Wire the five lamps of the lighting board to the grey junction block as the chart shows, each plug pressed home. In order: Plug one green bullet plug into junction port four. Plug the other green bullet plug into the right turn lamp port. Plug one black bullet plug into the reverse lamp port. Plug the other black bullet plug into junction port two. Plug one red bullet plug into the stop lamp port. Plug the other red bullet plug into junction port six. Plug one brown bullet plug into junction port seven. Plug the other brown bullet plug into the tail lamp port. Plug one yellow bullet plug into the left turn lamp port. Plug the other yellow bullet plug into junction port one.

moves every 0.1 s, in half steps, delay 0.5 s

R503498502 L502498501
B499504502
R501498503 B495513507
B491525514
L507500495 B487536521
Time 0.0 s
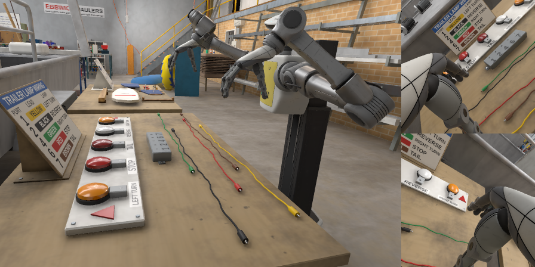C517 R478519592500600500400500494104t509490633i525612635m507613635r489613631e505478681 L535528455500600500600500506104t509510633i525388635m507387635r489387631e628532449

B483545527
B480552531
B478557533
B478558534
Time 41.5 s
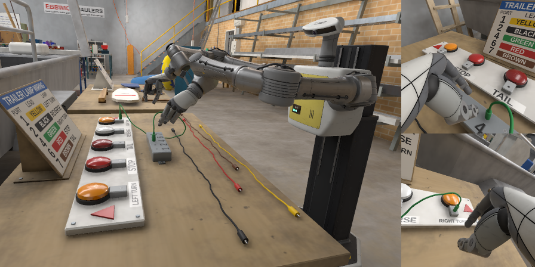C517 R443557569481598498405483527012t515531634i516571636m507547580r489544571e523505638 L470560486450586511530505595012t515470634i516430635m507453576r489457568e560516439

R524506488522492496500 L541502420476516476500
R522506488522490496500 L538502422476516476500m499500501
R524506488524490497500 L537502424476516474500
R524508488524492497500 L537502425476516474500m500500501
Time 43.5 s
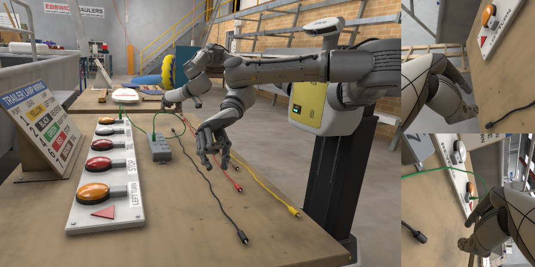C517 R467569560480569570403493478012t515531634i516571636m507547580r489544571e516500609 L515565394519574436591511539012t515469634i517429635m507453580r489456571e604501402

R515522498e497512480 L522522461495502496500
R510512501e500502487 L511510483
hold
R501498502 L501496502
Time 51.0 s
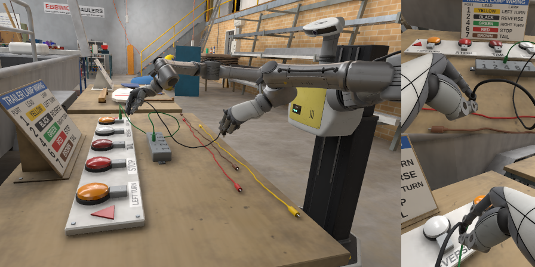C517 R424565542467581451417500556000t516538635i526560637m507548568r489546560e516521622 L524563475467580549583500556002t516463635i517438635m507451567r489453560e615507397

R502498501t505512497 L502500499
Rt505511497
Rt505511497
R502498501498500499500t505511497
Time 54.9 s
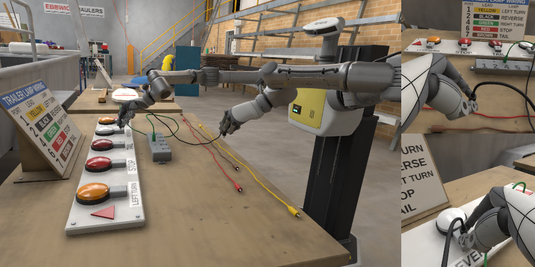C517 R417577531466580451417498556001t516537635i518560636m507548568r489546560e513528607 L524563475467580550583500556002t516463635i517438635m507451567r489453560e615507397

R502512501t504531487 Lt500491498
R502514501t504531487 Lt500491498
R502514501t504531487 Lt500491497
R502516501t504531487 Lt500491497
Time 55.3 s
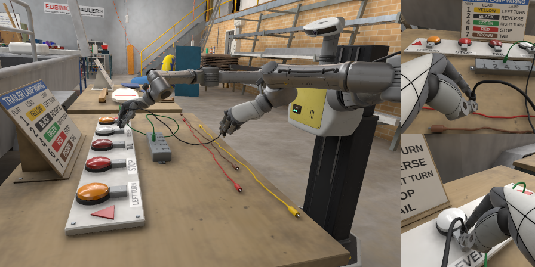C517 R417577531465580451417498555001t516537635i517560636m507548568r489546560e513528607 L524563475467580550583500556002t516463634i517438636m507451567r489453560e615507397

R502518501t504531487 Lt500492497i502510497
Rt504531487 Lt500492498
R502518501t504531487 Lt500491498
Rt504531487 Lt500491497i501509497
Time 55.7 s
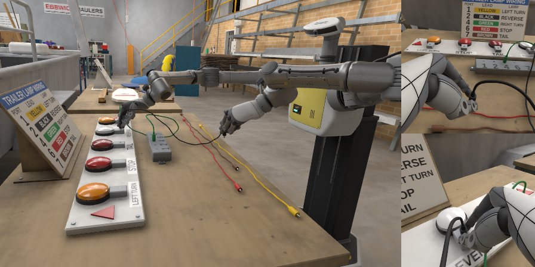C517 R417578531465580450417498555001t516537635i517561636m507548568r489546560e514528607 L525563475467580550583500556002t516463635i517437636m507451567r489453560e615507397

Rt504531487 Lt500490497
Rt504531487 Lt500491497
Rt504531487 Lt500491497
Rt504531487 Lt500491497
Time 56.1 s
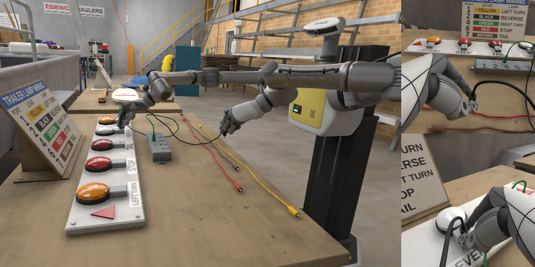C517 R417578531465579450417498555001t516537635i518561636m507548568r489546560e514529607 L525563475467580550583500556002t516463634i518438636m507451567r489453560e615507397

Rt504531487 Lt500491497
Rt504531487 Lt500490497
Rt504531487 Lt500490497
R502508501t503527490i505473488m500500501r500500501 L489494503t500491498
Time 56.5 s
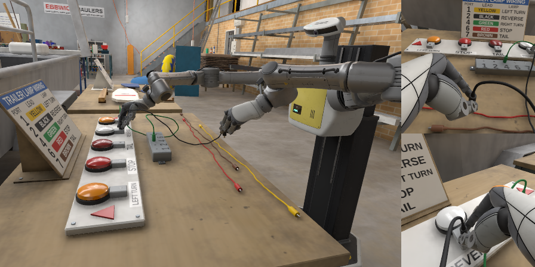C517 R417579531465580450417498555001t516538635i517561636m507548568r489546560e513529607 L524563475467580550583500556002t516463634i517438636m507451567r489453560e615507397

R502502501t501513495i502489494m500500504r500498505 L472488504t500491498
R502500501t499498499i499505499m500499509r500500507 L454482507500498500500t500490497
Rt499493499i499509499m499499510r500498509 L441476509499494502500t500490497
R506488508t499492500i499509500 L436470510499484502500t500490497e435492529
R513472519m500500503 L434470512500474500500t500490497
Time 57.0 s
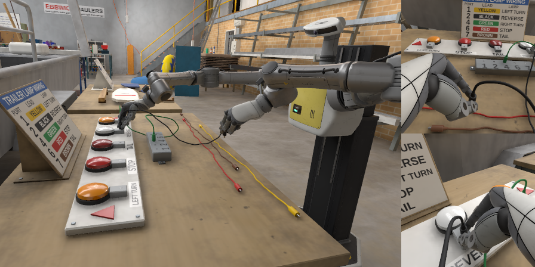C517 R417579531465580450417498555001t516538635i517561636m507548568r489546560e513529607 L524563475467580550583500556002t516463634i517438636m507451567r489453560e614507397

R518450524i500502500m500500501r500500501 L436472512499468502500t501488497i502511496
R517432526t500500501 L440478513499464502500t501486496i502513495
R522420530504498499500t500501500 L440486511498464501500t501484495i503515494
R531416536511496497500 L440494511498464499500t501482494i503517494
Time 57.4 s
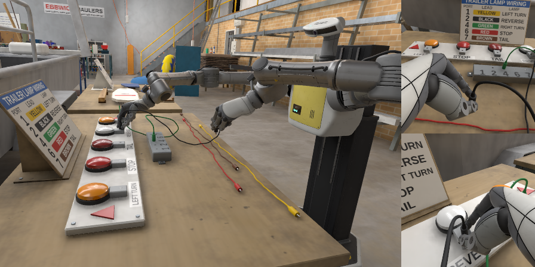C517 R417579531466580451417499555007t516534634i517567635m507547578r489544569e514528608 L513559476465580548581500559002t516463634i517438636m507451567r489453560e604507401

R540428547516494496500 L443502510499462502500t501481493i503518493
R549446561516492496500 L445514511499462502500t501481493
R551464561514494496500 L447528511498464501500t501481493
R545476553509496497500 L451542510498466501500t501481493
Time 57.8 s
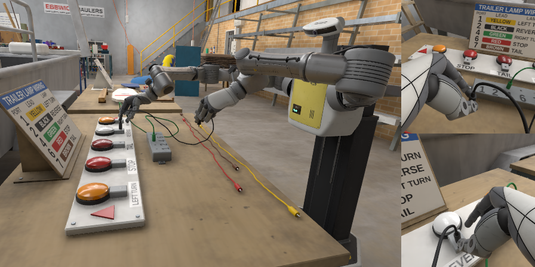C517 R420568536465580451417498556013t515530634i517571635m507547580r489544571e515521616 L498554478455580539565499576002t516463634i517439636m507451567r489453560e588506410

R530486534507496498500 L458544506499472502500t501481493
R512492514 L467536505499478502500t501482493
L480522503t501482493
L494508500500496500500t501484495i502516494
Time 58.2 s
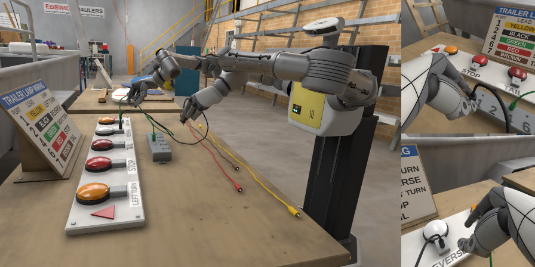C517 R428556546468585457415494552012t515531634i517571635m507547580r489544571e517514625 L487555479447580528545499589001t516463634i518439636m507451567r489453560e577507419

L502500499500498500500t501486496i502514495
Lt501492498i501508497
Lt501491497
Lt501491497
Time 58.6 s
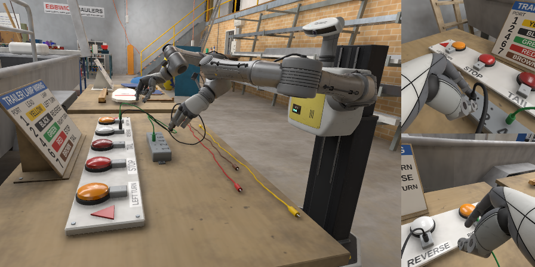C517 R434553554470587461414492550012t515531634i517571635m507547580r489544571e521510634 L477564480443580516526500597001t516463634i518439636m507451567r489453560e566512431

Lt501491497
R505498497
hold
hold
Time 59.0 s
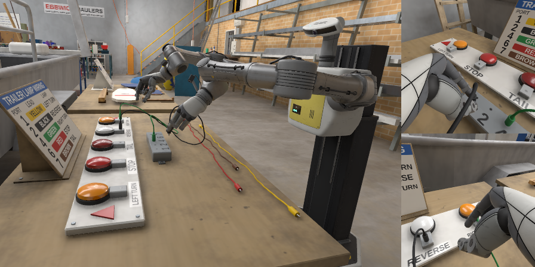C517 R434552554470587461414493550012t515531634i517571635m507547580r489544571e521510634 L476565481442580514524500597002t516463634i518438636m507451567r489453560e564513432

hold
hold
L500498500
L487500502t501487497i501512496
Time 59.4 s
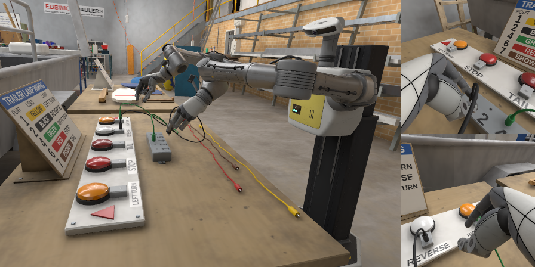C517 R434553554470587461414493550012t515531634i517571635m507547580r489544571e521510633 L476565481442580514524500597002t516463634i518438636m507451567r489453560e564513432

L471506506498500499500t501487496i501513495
L459510511499500498500t502486496
L454514513499500498500t502485495i503514495
L461522511t502482494i503517494
L473530507t502480493i503520492
L487530502500500500500t503477491i504523490
